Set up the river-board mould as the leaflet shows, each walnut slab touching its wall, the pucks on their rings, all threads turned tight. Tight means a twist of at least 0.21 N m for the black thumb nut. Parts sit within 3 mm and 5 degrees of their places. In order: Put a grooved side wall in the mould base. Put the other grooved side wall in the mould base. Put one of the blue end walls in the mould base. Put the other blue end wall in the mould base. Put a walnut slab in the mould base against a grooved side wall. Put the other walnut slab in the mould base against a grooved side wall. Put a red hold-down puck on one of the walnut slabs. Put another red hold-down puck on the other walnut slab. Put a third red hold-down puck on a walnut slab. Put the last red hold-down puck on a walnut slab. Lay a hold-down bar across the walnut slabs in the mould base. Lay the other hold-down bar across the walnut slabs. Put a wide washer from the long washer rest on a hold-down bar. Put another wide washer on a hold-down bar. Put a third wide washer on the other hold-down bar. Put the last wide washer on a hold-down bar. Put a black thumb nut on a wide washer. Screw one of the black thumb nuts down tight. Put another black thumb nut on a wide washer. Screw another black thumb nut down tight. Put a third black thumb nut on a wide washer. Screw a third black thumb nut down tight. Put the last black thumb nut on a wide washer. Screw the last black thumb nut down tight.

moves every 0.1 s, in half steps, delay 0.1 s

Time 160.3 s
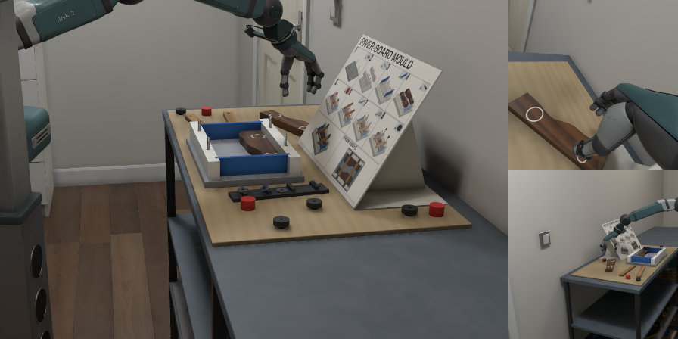C520 R533602701500600501584499554064t515507624i521586626m504586625e439530633

R502544494510516507500t500498500
R503550492512518507500
R503544492510516505500
R500526494506510502500
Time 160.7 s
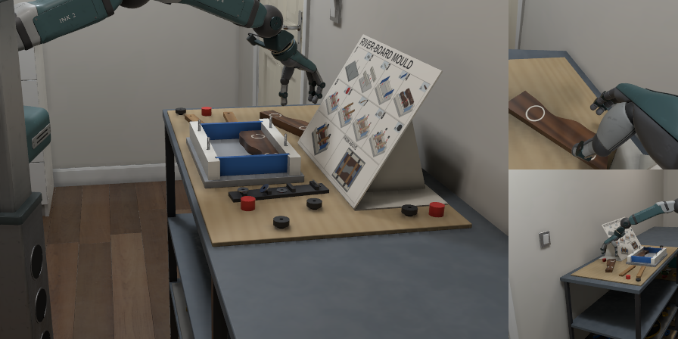C520 R533608700497600505588500548068t515505624i521588626m504589625e440532633

R500510498
hold
hold
R498520502
